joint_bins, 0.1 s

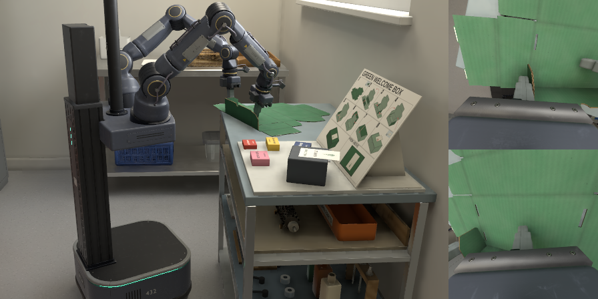R joints 13 38 1 91 -1 51 -12, 504 -240 16, 0 34 -94, 1 -94 -34, 0. L joints -17 58 27 82 -40 60 57, 469 -88 38, -1 -11 -99, -5 -99 11, 0. Torso joints 515. Base. Camera -595 -1858 554, 48 81 -34, 87 -50 2

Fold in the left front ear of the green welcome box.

128 128 128 128 128 128 128 3 126 131 130 125 130 124 128 0 128 128 128 128
